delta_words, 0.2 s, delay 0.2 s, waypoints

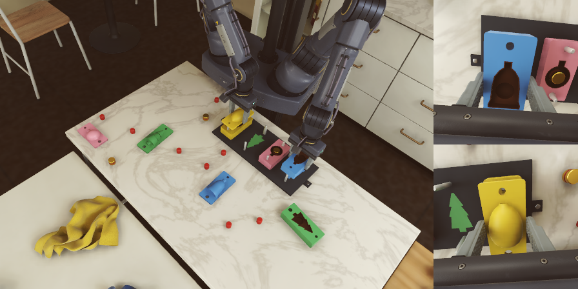R 137 1014 919, 0 100 0, -71 0 70, 57. L 341 1007 716, 0 100 0, -71 0 70, 58. Base. Camera 1956, 4 79 61, 100 -5 0

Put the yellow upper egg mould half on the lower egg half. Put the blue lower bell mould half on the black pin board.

R left 1 down 21 ccw 1 close 10 L left 1 down 27 ccw 1 close 10 B500499500
